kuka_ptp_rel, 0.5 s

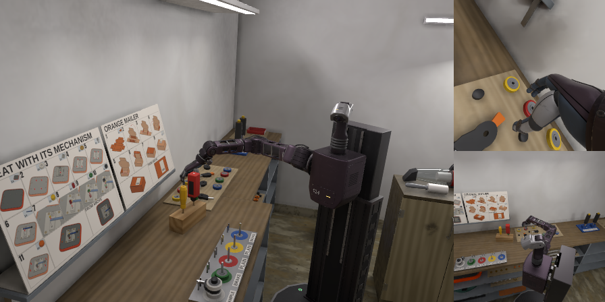R joints 116 99 -115 85 72 -56 23, 387 -603 89, -1 0 -100, 84 -54 -1, 60, tips 13 3 105, 20 76 106, 5 75 105, -8 34 55, -18 33 50. Torso joints 558. Base. Camera 1317 777 817, -61 -73 -32, -77 63 4

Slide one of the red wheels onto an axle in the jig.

PTP_REL {A1 -5.25, A2 -8.90, A3 -5.31, A4 -22.50, A5 18.15, A6 10.44, A7 -16.25}
GRIP(59.8)
